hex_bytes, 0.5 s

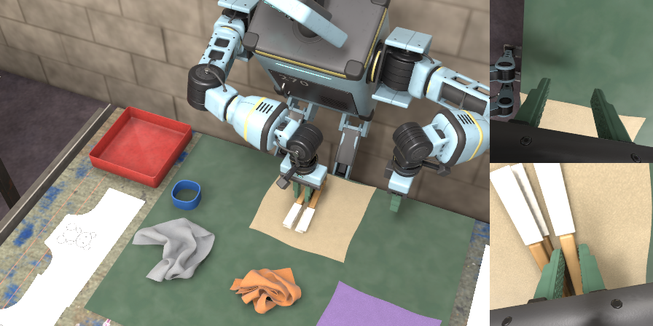R 111 1277 993, 1 100 1, -88 1 47, 19. L 343 1210 924, 0 100 1, -44 1 -90, 50. Base. Camera 2158, -3 75 66, 100 3 0

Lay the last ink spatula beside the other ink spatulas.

7FB7FE741800800800D3A8008008008008008008B8800800800
